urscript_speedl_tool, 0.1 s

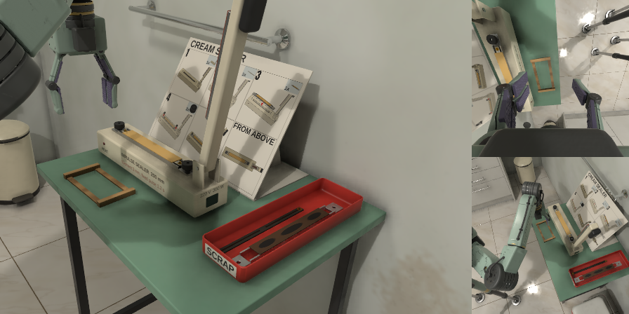R -261 255 715, 0 100 0, -81 0 -59, 80. Base. Camera 477, 2 44 90, 100 -5 0

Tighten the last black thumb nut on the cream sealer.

halt
